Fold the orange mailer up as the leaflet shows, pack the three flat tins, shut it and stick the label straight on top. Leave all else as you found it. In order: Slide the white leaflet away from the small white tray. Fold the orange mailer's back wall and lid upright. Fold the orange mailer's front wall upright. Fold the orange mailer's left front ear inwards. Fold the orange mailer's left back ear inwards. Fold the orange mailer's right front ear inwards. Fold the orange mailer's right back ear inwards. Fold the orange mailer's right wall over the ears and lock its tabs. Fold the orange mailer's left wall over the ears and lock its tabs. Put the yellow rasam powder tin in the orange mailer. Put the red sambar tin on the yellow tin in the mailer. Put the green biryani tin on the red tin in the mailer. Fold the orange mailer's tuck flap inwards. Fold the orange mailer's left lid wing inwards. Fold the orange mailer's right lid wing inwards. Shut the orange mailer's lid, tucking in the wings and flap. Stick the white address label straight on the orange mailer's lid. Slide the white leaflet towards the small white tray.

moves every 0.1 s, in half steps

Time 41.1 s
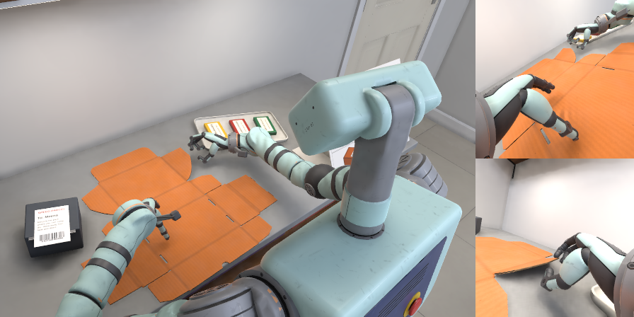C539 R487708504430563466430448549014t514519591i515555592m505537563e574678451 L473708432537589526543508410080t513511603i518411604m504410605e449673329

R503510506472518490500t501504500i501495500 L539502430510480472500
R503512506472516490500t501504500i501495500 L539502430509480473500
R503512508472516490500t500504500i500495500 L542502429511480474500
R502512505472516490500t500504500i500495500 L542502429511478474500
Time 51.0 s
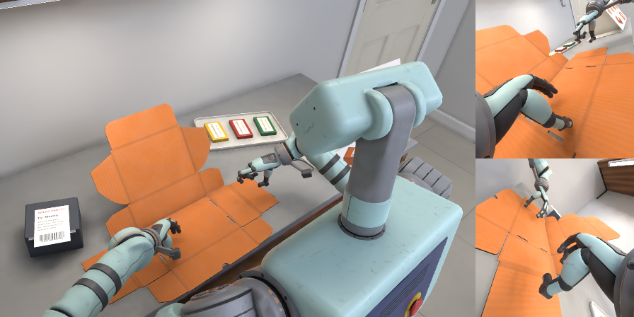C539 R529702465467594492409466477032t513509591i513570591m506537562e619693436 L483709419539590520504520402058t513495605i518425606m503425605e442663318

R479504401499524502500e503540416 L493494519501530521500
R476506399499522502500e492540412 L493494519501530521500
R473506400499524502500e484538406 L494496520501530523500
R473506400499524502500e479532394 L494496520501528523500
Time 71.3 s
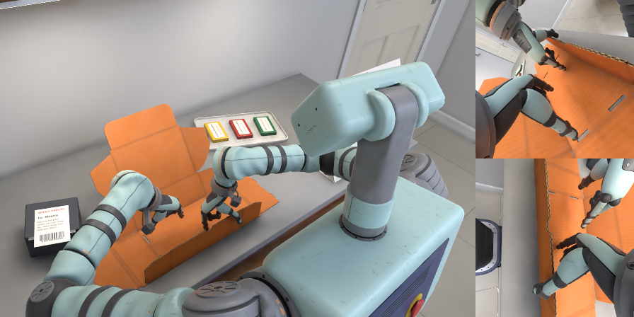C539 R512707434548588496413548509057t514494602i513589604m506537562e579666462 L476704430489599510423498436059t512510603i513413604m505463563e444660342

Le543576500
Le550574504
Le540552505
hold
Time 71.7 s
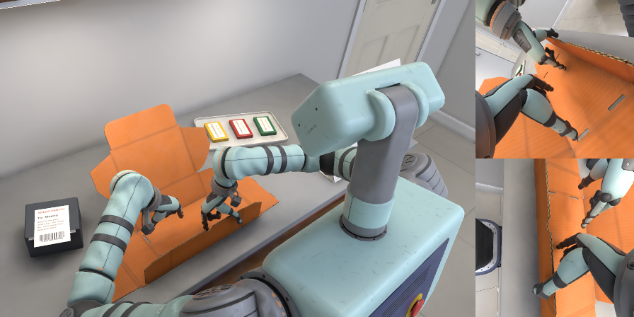C539 R512707434548588496413548508057t514494602i513589604m506537562e579666462 L476704430489599511423498436059t512510603i513413604m505463563e454674342

Ri503512493
hold
Ri503512494
hold
hold
hold
Ri502512494
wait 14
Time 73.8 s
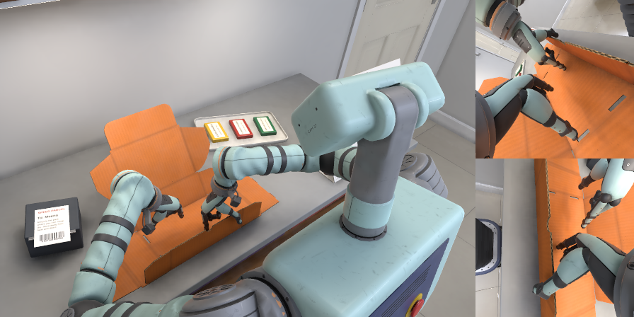C539 R512707434548588496413548509056t514494602i513589604m506537562e579666462 L476704430488599511423498436059t512510603i513413604m505463563e454675342

R501512498498504495500 L493498492500488491500t500493501i500503501
R500512496498506495500i502513494 L486498484500474482500t500490498i500508498
R500512496500508496500 L483498480499470479500t500487493i500512492
R502512496500508496500 L483498477498470478500t500488487i500511488
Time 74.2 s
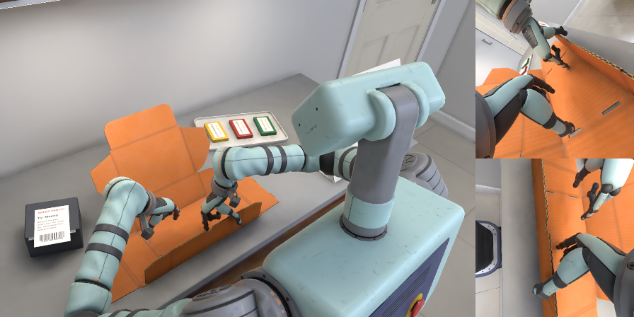C539 R512707434547588494413548512056t514494602i513589604m506537562e579665462 L474704427497600509434505425044t512499602i513423603m505463563e453676336

R501512498498504495500 L483498477499470481500t500490488i500510488
L483498480499470481500t501489492i501510493e506518463
L483498480499470479500t501490497i501511497
L483498480499470479500i501505499
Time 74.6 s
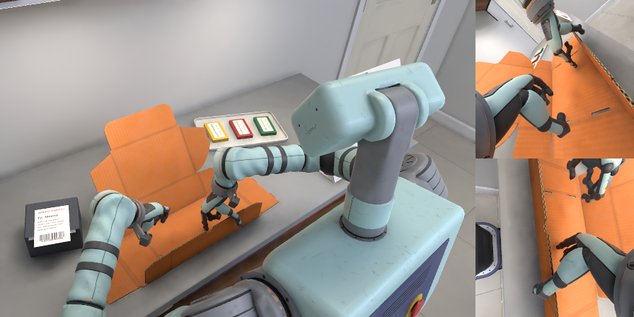C539 R512707434547588492413548514057t514494602i513589604m506537562e579665462 L471704422511599509455513412023t513486591i513436591m505463563e454680328

L484500478499470479500t500497500i500505500
L483500477499470479500i500504500
Ri503513493 L483498477498470478500
Ri503513493 L484500478497470480500t500498500i500502500
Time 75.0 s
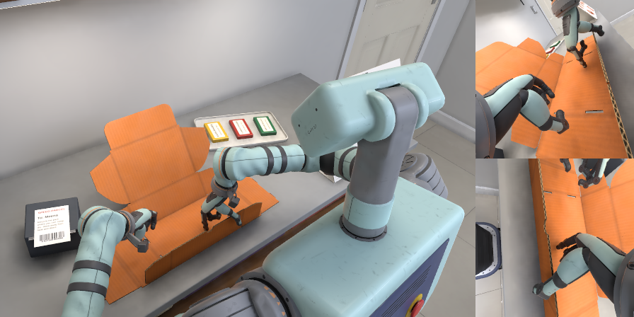C539 R512707434547588492413548514056t514494602i513589604m506537562e579665462 L467703417524596512480517404017t513483591i514441591m505463563e455682319

Ri503512494 L485500476499470481500t500499500
Ri503512494 L484498474499470479500t501496499i501504499m500500499
L483500473499470479500t501499500i500501500m501500500
L484500471499470481500t500497499i500503499e520512461
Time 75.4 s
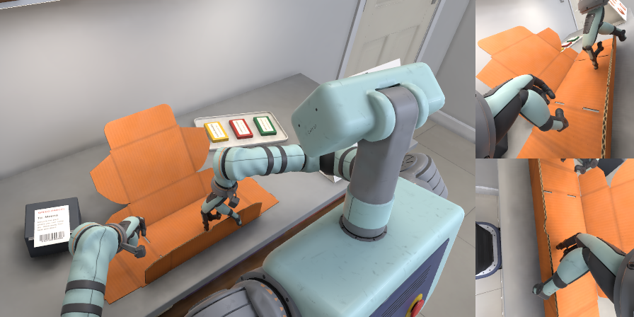C539 R512707434547588492413548514056t514494602i513588604m506537562e579665462 L464703412535592519506518402013t514480590i515444591m505464562e458683310

L486500470499470481500t500499500i499498500
Ri502513493 L487500468499470479500
L485500468499470479500i500498501
L485500468499470479500m499500500
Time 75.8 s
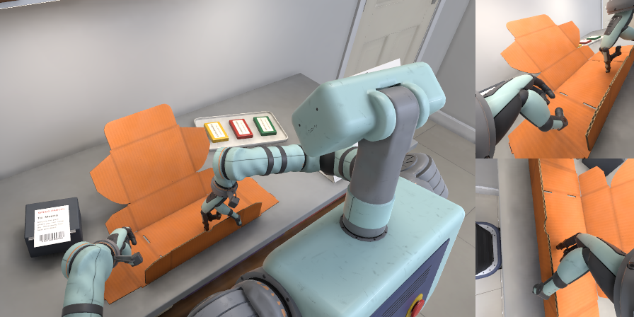C539 R512707434547588492413548514056t514494602i513588604m506537562e579665462 L461703405543586527531514406013t514479590i514442591m506464562e462685301

Ri503513493 L486500466499470481500
L493500462497470480500
L512504455498470478500
L534510448499472481500e564520443
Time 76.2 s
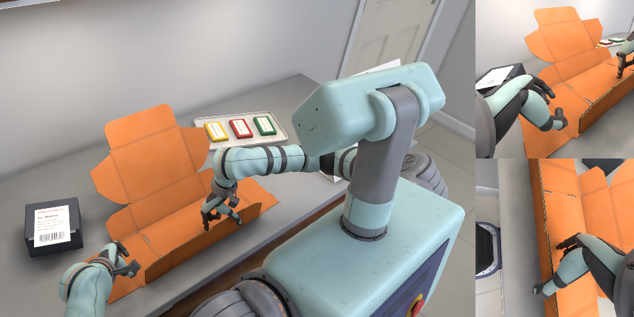C539 R512707434547588492413548514056t514494602i513588604m506537562e579665462 L461704396549579537554506416013t514479590i514442592m505464562e469686290

L551518454499476484500
L559524470500480487500
Ri503514493 L543526504499490493500
L516524538499498497500
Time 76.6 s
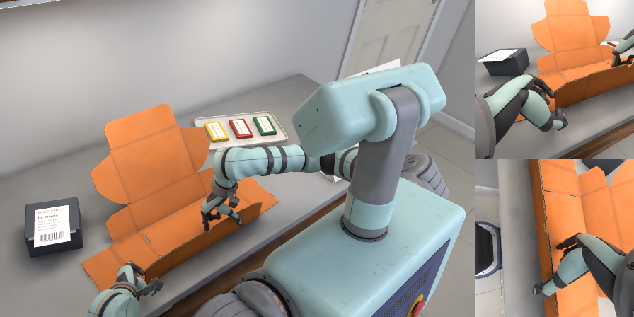C539 R512707434547588493413548514057t514494602i513589604m506537562e579665462 L472708391550574544566500425013t514479590i514442592m505464562e484692284

L489514551
L470500552
L472494558
Rt500500501 L484492561
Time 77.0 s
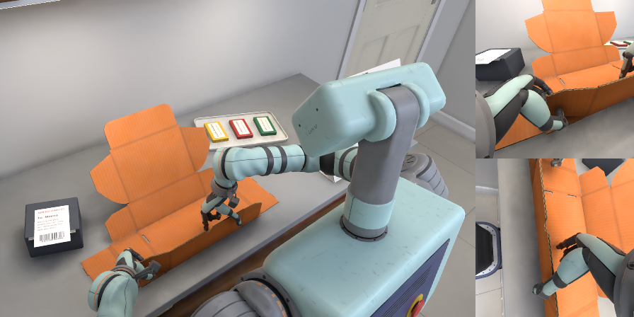C539 R512707434547588493413548514057t514494602i513589604m506537562e579665462 L468710402550574544566500425014t514479590i514442592m505463563e479695296

L501492564
L516492560e506518562
Rt500501500 L529494552
L539496543t501500500
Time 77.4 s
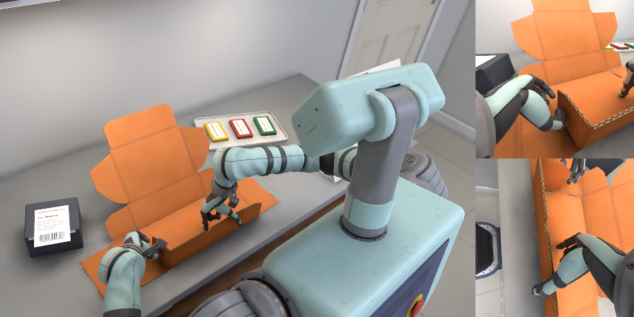C539 R512707434547588493413548514058t514493603i513590604m506537562e579665462 L471709415551574544566500425013t514479590i514442592m505463562e479698309

Ri503512494 L542498531
L543500520
L541500512
L537502506
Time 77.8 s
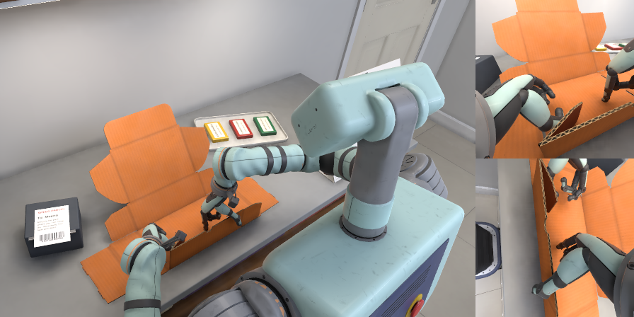C539 R512707434547588492413548514057t514493602i513590604m506537562e579665462 L480709421550574544566500425013t514479590i514442592m505463562e484701314

L522500500t501500501
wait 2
Lt501501500
Rt499501500 Lt501502500
Ri503511495
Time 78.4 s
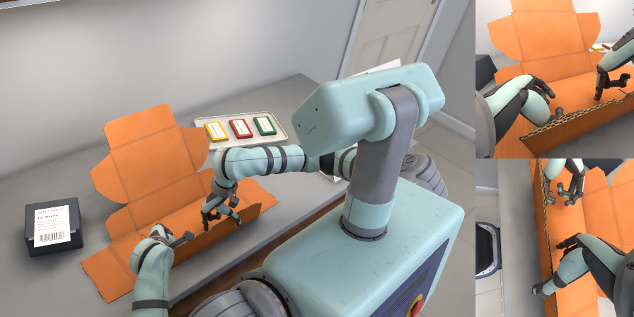C539 R512707434547588492413548514057t515493602i513590604m506537562e579665462 L483709421550574544566500425013t515478591i514442592m505463562e486701314

L499500502t500502500
hold
L498500499
Rt498501500
hold
Lt499501500
L500498500
Ri502510495
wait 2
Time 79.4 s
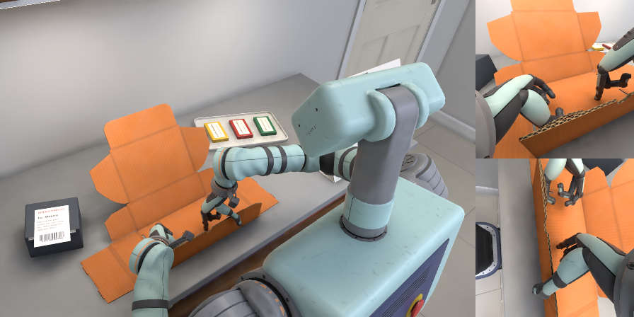C539 R512707434547588493413548514057t514493602i513589604m506537562e579665462 L483710421550574544566500425013t514479590i514442592m505463562e486701314

hold
Ri503510496
Lt499502500
Rt498501500
R503512499
hold
Ri502509496 Lt499501501
hold
L496500498
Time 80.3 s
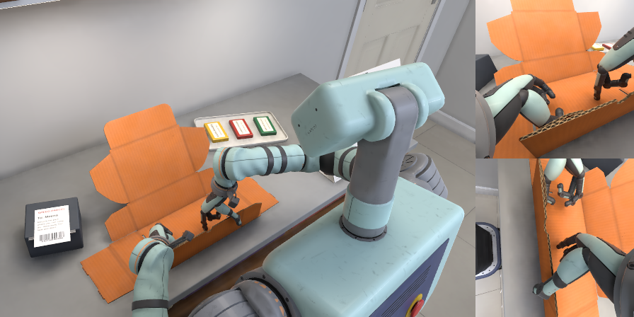C539 R512707434547588493413548514057t513494602i513590603m506537562e579665462 L483710421550574544566500425014t514479591i514442592m505463562e486701314

L477500497
Ri502508497 L458502494
L449504485t500501500
Ri503507497 L442506477500498500500
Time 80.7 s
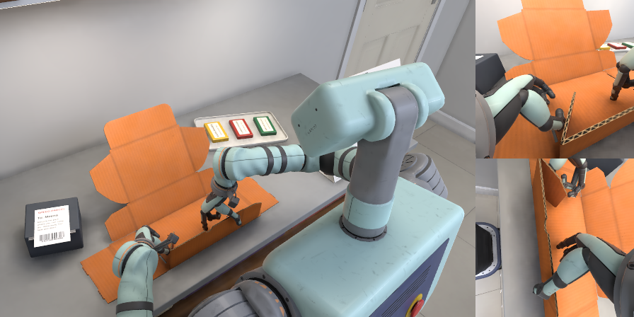C539 R512707434547588493413548514057t513494602i513590604m506537562e579665462 L474711418550574544566500425015t513480591i514442592m505463562e481699312

L431504482495490504500t501499500
L421500491490480506500
Ri502506497 L425498497489476508500
Ri502505498 L433496499488474510500
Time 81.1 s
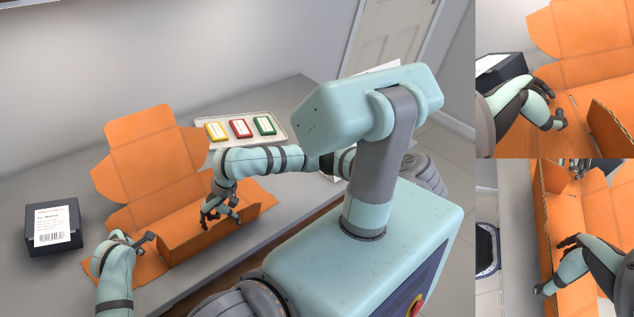C539 R512707434547588493413548514057t513494602i513590602m506537562e579665462 L457711416540579546576499435014t514479591i514442592m505463562e476697312

Ri502503499 L443494497487474511500
Ri502501500 L455492499487474511500
Ri502498501 L463498506488474510500
Ri502496502 L465504515489476508500
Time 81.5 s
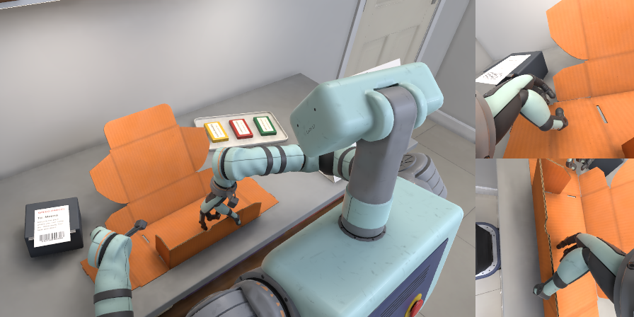C539 R511707434547588493413548514056t513494602i513589603m506537562e579665462 L446711417526586544587499452014t514479591i514442592m505463562e476697317

Ri502494502 L471512525492482507500
Rt500500501i502492503 L482516531495490506500
Ri502491503 L503510529500500500500
Rt501501500i502489503 L520498522506510497500
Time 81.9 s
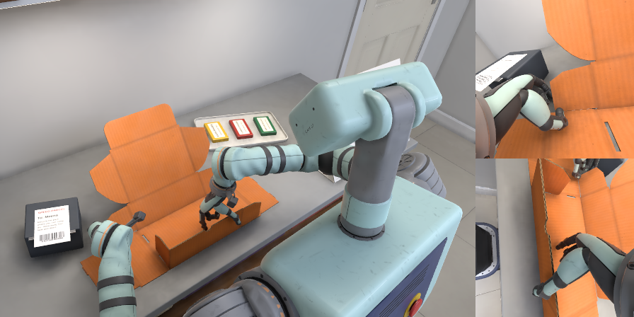C539 R511707434547588492413548514057t513492602i513587604m506537562e579665462 L443714423523587544589499455014t514479591i514442592m505463562e476697325

Ri502488503 L524490506510520494500
Ri502487503 L520486492512528490500
L519484485515530490500
L520482483515528490500
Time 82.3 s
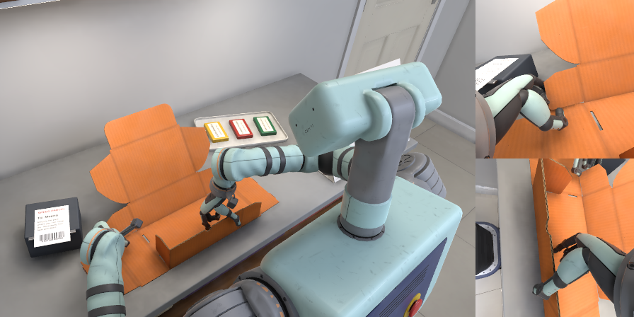C539 R511708433548587492414549514050t514493602i515575607m506537562e579666462 L448711422537581546579499438014t514479591i514441592m505464562e472695319

Ri500499500 L525480486515528490500
Ri499500500 L532480490514528491500m501500500
Rt500500501i499502500 L543478495508520493500i500502499
Rt502500501i499503500 L550478504505510496500
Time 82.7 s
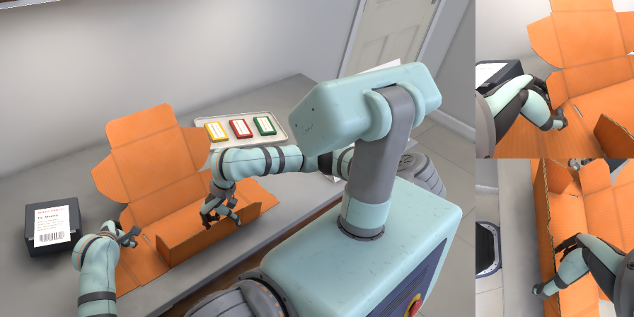C539 R511708433549587492414549514050t514493602i514574607m506537562e579665462 L456707420549575545567500426014t514479591i514442591m506464562e469693314

Rt503500500i499504499 L551482515
Rt503501500i499505499 L548486525i500502500
Ri499506499 L543492534m499500500
Ri499507499 L536496539
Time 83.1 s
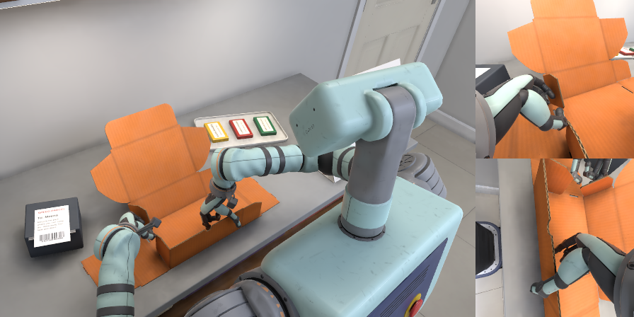C539 R512708433549587492414549513050t517493602i514574607m506537562e579665462 L466705426550574545566500425013t514479591i514443591m505464562e472695318

L525502538
Ri499508498 L520508535
Ri499509498 L516510533i500499500
L512512529
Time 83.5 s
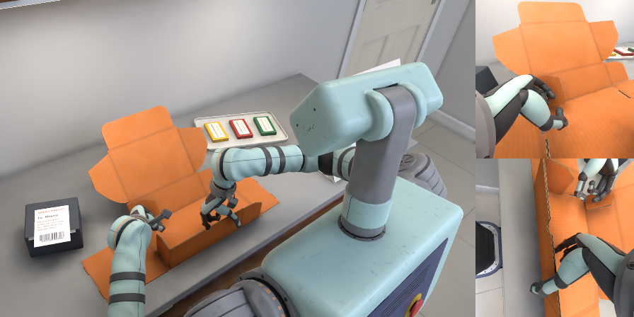C539 R512708433549587492414549513050t517493602i514575606m506537562e579666462 L470707434550574544566500425013t514479591i514443591m505464562e475696326

Ri499509498 L507508517
Ri498510498
L502498501i499499500
Ri498509498
hold
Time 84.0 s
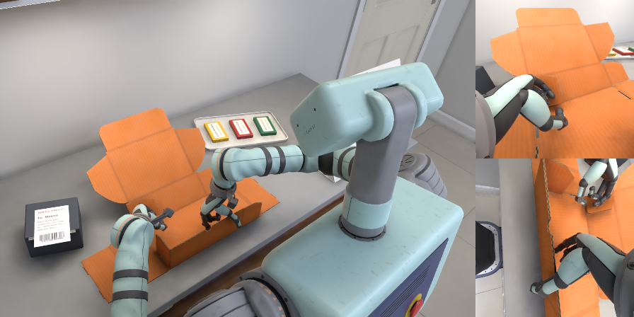C539 R512708433549587492414549513050t518493602i513576606m506537562e579665462 L471708435550574545566500425013t514479591i514442591m505464562e475696327

hold
hold
Ri498509499 L499498497
L488498480
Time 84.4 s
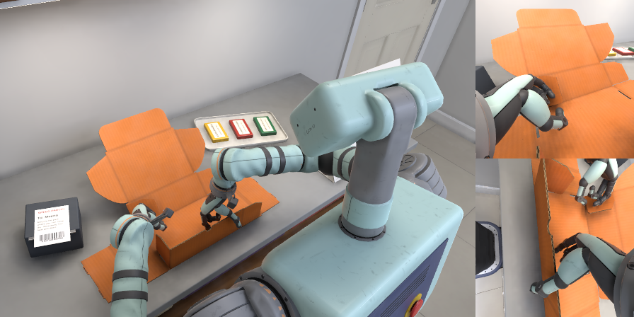C539 R512708433549587492414549513050t518493602i513576606m506537562e579666462 L470707434550574545566500425013t514479591i514442591m505464562e475696327

Ri498508499 L475498462
L460494452i500499501e483492459
Ri498509498 L450488449e477486458
L442484447i500501500e470480455
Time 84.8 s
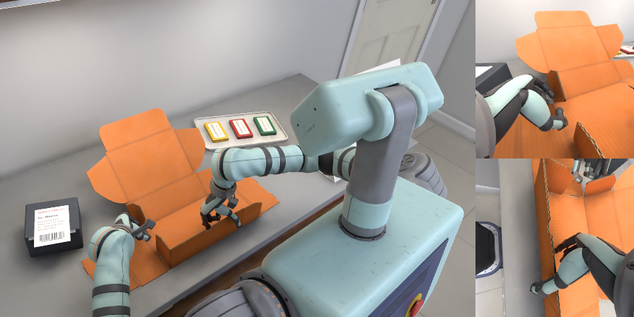C539 R512708433549587492414549513050t518493602i513575606m506537562e579665462 L460706423550574545567500425014t514479591i514441592m505464562e472694318

L443482450i500501500e468478458
Ri499510498 L465488468
hold
hold
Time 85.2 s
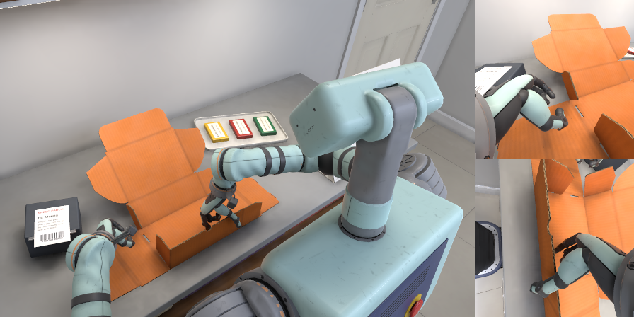C539 R512708433549587492414549513050t518493602i513575606m506537562e579666462 L454704418550574545566500425013t514479591i514442592m505464562e467691312

hold
Ri498511498
hold
L502496501
hold
L502498501
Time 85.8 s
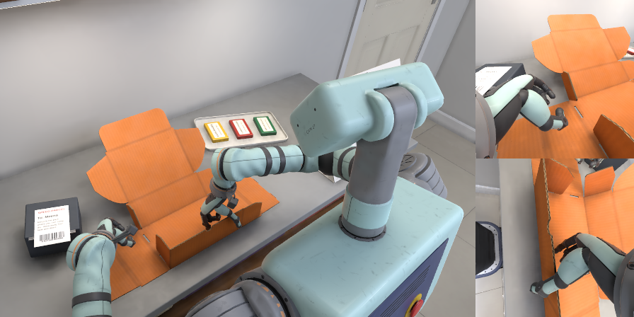C539 R512708433549587492414549513050t518493602i513575606m506537562e579665462 L454704418550574545566500425013t514479591i514442592m505464562e467691312

Ri499512497
hold
hold
Ri498512497
Ri498512498
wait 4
Ri499513496
hold
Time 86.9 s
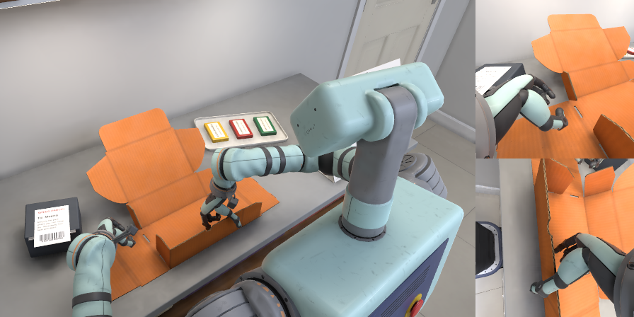C539 R512708433549587492414549513050t518493602i513576606m506537562e579665462 L454704418550574545566500425013t514479591i514442592m505464562e467691312

Ri499514496
Ri498512498
Ri498511499
Ri498510499
Ri498512497
hold
Ri499513496
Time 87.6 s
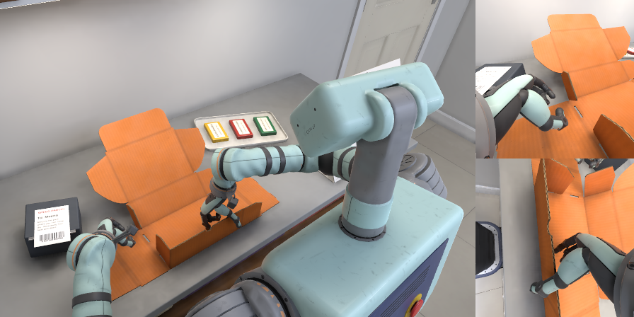C539 R512708433549587492414549513050t518493602i513576606m506537562e579666462 L454704418550574545566500425013t514479591i514442592m505464562e467691312

hold
hold
Ri499512498
hold
Ri499511498
Ri499510498
hold
Ri498509499
hold
Ri498508499
hold
hold
Ri499509498
hold
hold
Ri499508499
hold
Ri499507499
Ri499508499
hold
hold
Ri499509498
hold
Ri499510498
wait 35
Lt500503504i500495506m500499505
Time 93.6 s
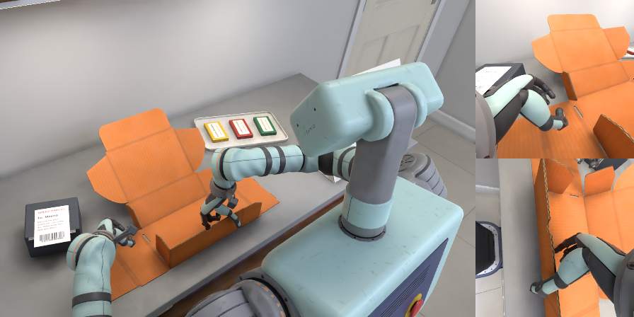C539 R512708433549587492414549513050t518493602i513576606m506537562e579665462 L454704418550574545566500425013t514479591i514442592m505464562e467691312

Lt500513511i499485512m499497520
Lt500523513i501475511m499471539
Lt500526508i503476505m499450536
Lt499518502i503489501m501452521
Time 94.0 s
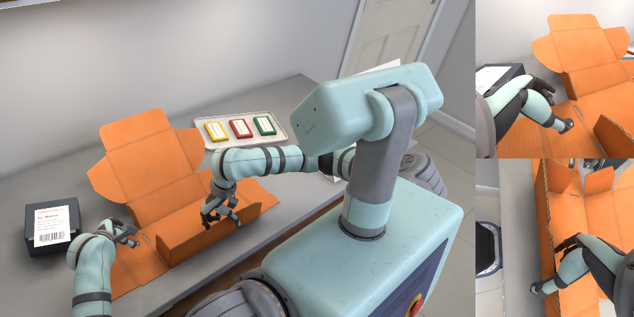C539 R512708433549587492414549513050t518493602i513576606m506537562e579665462 L454704418550574545566500425059t514500605i515417605m504440601e467691312

Li502497500m499471504
Ri498510498 Lt499504499i502498500m499489500
Lm499496500
hold
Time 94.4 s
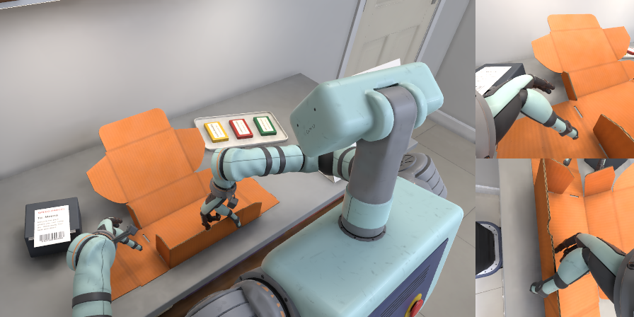C539 R512708433549587492414549513050t518493602i513576606m506537562e579665462 L454704418550574545566500425080t513510604i518411604m503411606e467691312

hold
hold
Ri499510498
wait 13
L502496501499502502500
L501490498501514507500t500495501i500506501m500506500
L499482497502528514500t500489501i500511501m500511500
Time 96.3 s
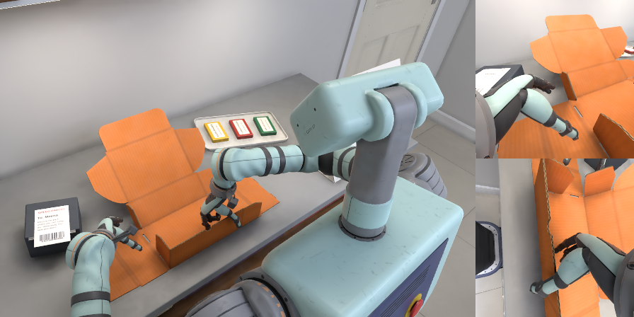C539 R512708433549587492414549513050t518493602i513576606m506537562e579665462 L454703418550575542563502422080t513509604i518413605m503412606e466690312

L498478495501532516500t500487501i500513501m500511500
L498478495501532516500t499488500i500511500m500511500
Ri499509498 L498480495501532519500t499489500i500511500m500511500
L498478495501532519500t500499500i500499500m500501500
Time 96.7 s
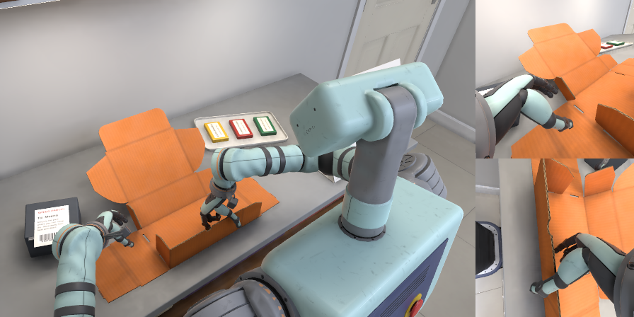C539 R512708433549587492414549513050t518493602i513576606m506537562e579665462 L454699416548582531541510409054t512494605i518429606m503427606e459684312

Ri499509499 L500478496501532516500t501489499i500505499m500504499e479480514
Ri499509499 L500480496501532516500t500499500i500502500m500503500
L499478497501532516500t500496500i500504500m500505500
L501478498501532516500t500496500i500504500m500502500
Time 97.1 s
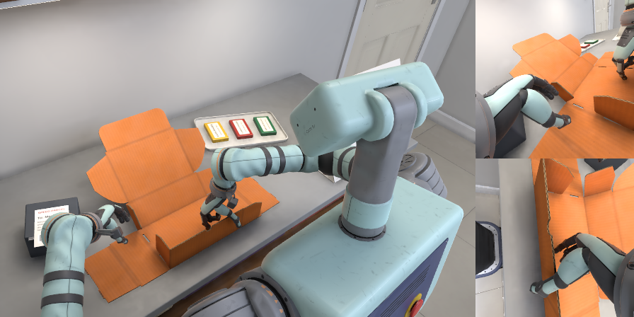C539 R512708433549587492414549513050t518493602i513576606m506537562e579665462 L453695415544588520516514402045t513489605i518432606m503431605e454679315

L502480501500532518500t501482497i499511498m500505499
L503482504500532518500t500497500i500503500m500502500
Ri499510498 L503482506502532517500t500505500i500497500
L504482509502532517500
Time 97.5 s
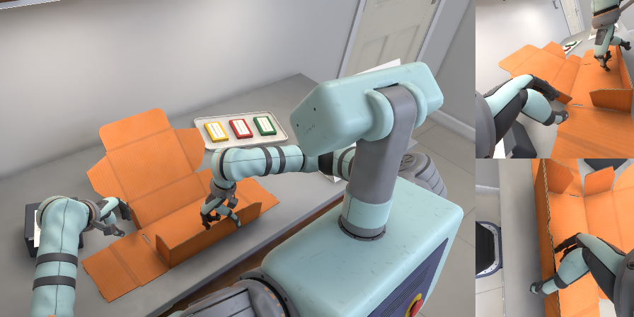C539 R512708433549587492414549513050t518493602i513576606m506537562e579665462 L453692415535593511489516402035t513483604i518436605m503434605e450675320

L504482513501532516500i500497500
L507484517501532516500
Ri499511498 L509486521500532518500
L509486525501532519500
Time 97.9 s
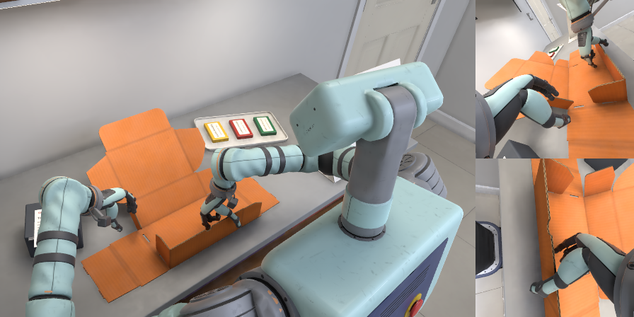C539 R512708433549587492414549513050t518493602i513576606m506537562e579665462 L454689418524597504463513408042t513488604i518434605m503433605e447670328

L508486527502532517500
L510486528501532516500
L510488528500532518500e504484552
Ri499512497 L511488526501532519500
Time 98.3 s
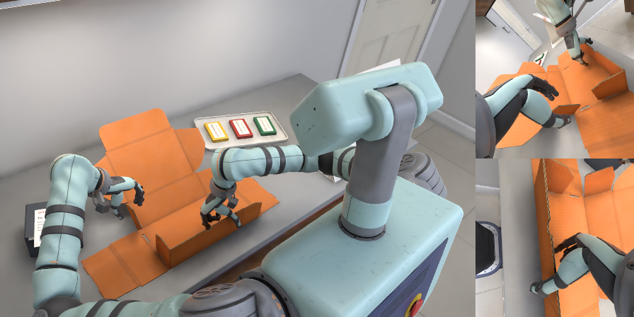C539 R512708433549587492414549513050t518493602i513576606m506537562e579665462 L455687424511599500439507421042t513488604i518434605m503433605e447665339

L511488526501532519500
L509492525501528516500
Ri499511498 L506512514500516509500
L503534504501506503500
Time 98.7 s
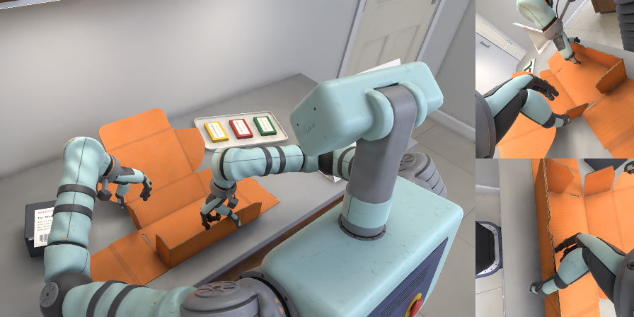C539 R512708433549587492414549513050t518493602i514576606m506537562e579665462 L457687429501600500424500434042t513488604i518434605m503433605e448662347

Ri498510498 L500542500
L500544500
L500544500
L501540498
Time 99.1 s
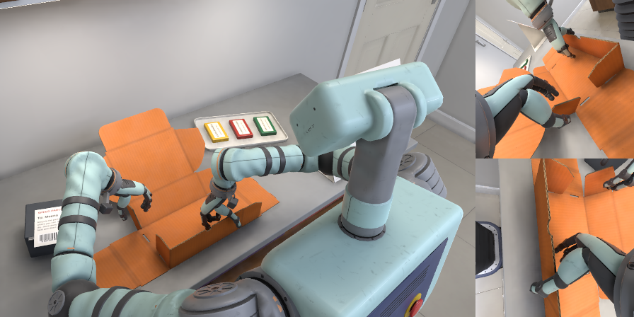C539 R512708433549587492414549513050t518493602i513576606m506537562e579665462 L457697429501600500424500435042t513488604i518434605m503433605e451668347

L503524499
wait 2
Ri499509498
L500498500
Ri499509499
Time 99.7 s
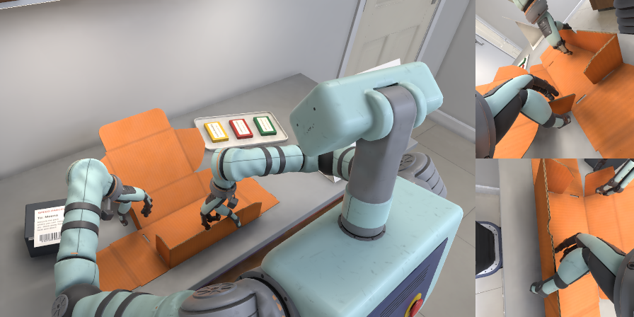C539 R512708433549587492414549513050t518493602i513576606m506537562e579665462 L457700429500600500424500435042t513488604i518434605m503433605e452669346

Ri499508499
hold
Ri499509498
hold
Ri499509499 Lt500495500i500504500m500504500
Lt500494500i500505500m500505500
Ri499508499 Li500505500m500505500
Ri499509498 Lt500496500i500505500m500505500
